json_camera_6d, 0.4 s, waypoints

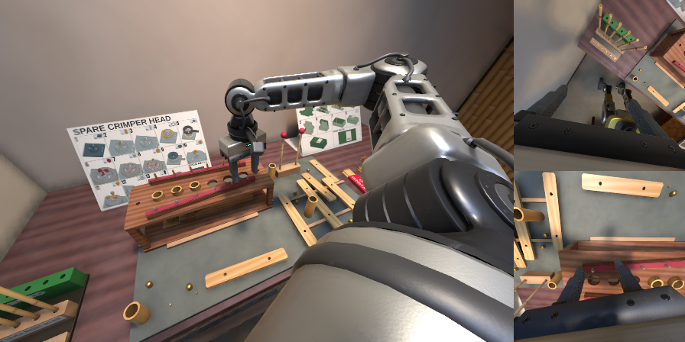R -33 7 489, 0 76 65, -80 39 -46, 54. L -440 93 -4, 0 76 65, 70 -46 55, 110. Base. Head -46 40. Camera 522, 0 -76 -64
{"right": {"position": [-0.033, 0.007, 0.489], "rotation": [0.602, 0.518, -0.608, -0.799, 0.387, -0.460], "gripper": 0.054}, "left": {"position": [-0.440, 0.093, -0.004], "rotation": [-0.717, -0.450, 0.533, 0.698, -0.463, 0.547], "gripper": 0.110}, "base": [0.000, 0.000, 0.000], "head": [-0.800, 0.700]}

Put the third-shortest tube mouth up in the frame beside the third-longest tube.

{"right": {"position": [0.073, 0.030, 0.506], "rotation": [0.196, 0.631, -0.751, -0.981, 0.125, -0.151], "gripper": 0.054}, "left": {"position": [-0.440, 0.093, -0.004], "rotation": [-0.717, -0.451, 0.532, 0.698, -0.462, 0.548], "gripper": 0.110}, "base": [0.000, 0.000, 0.000], "head": [-0.798, 0.700]}
